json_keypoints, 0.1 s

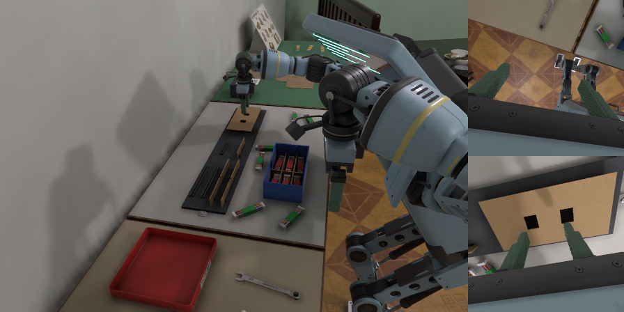R 622 -469 86, -1 -1 -100, -4 -100 1, 56. L 314 357 330, 0 0 -100, 0 -100 0, 110. Base. Camera 392 938 781, 17 -82 -55, -98 -18 -4
{"right": {"points": [622.9, -468.0, 205.9, 623.3, -430.6, 85.7, 620.0, -506.7, 86.1]}, "left": {"points": [313.8, 357.3, 450.3, 314.0, 292.2, 330.3, 313.8, 422.2, 330.3]}, "base": [0.0, 0.0, 0.000]}

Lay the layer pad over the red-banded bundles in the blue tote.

{"right": {"points": [626.5, -473.6, 204.9, 628.4, -437.0, 84.4, 622.9, -513.0, 85.3]}, "left": {"points": [313.8, 357.5, 450.2, 313.9, 292.4, 330.3, 313.8, 422.4, 330.2]}, "base": [0.0, 0.2, 0.000]}
